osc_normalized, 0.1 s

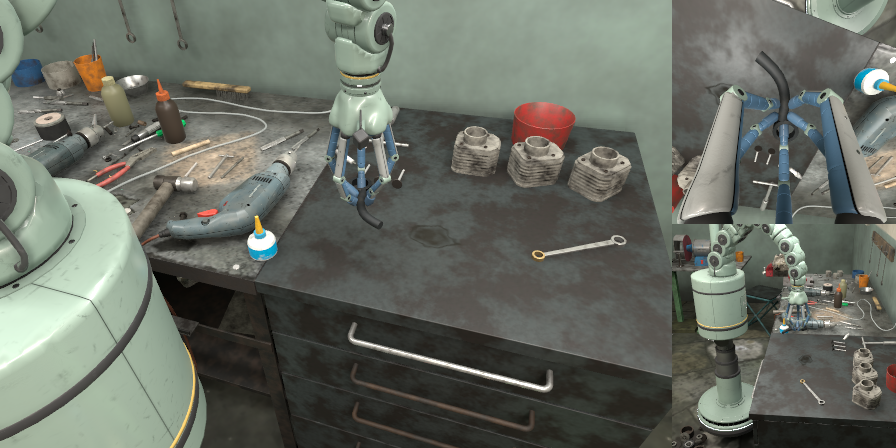R 452 -245 108, 0 1 -100, 61 79 1, 20, tips 0 -19 191, 17 -6 191, 6 8 190, -12 16 191, -13 -4 191. Camera -173 -436 598, 71 28 -65, 32 -95 -5

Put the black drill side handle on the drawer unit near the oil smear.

[-0.021, -0.144, -0.033, 0.000, 0.000, 0.000, 0.94, 0.000, 0.000, 0.000, 0.000, 0.000, 0.000, 0.000, 0.000, 0.006, 0.000, 0.000, 0.000, -0.005, 0.000, 0.006]
